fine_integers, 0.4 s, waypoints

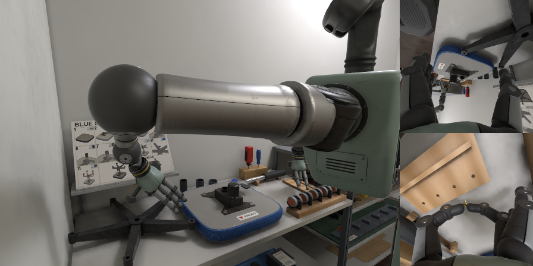R 391 -574 51, -1 -1 -100, -67 74 0, 4, tips 0 -13 129, 23 92 138, 0 9 131, -23 92 138. L 523 289 223, 7 -54 -84, 99 13 0, 126, tips 0 76 145, 23 -74 147, 0 -74 147, -23 -74 147. Base. Camera -57 690 568, 69 -70 -17, -71 -70 -2
39133,-57441,5060,11283,-29245,43,407,0,-1298,12932,2303,9165,13767,0,879,13136,-2303,9153,13791,52297,28918,22343,17503,20050,-5242,12610,0,7574,14486,2303,-7404,14655,0,-7404,14655,-2303,-7405,14655,0,0,0

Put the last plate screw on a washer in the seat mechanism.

40657,-42286,9355,16026,-26921,-80,0,0,-1096,12794,2303,9190,13760,0,558,12901,-2303,9206,13748,52289,28951,22335,17495,20046,-5257,12610,0,7574,14486,2303,-7404,14655,0,-7404,14655,-2303,-7404,14655,5,-2,0
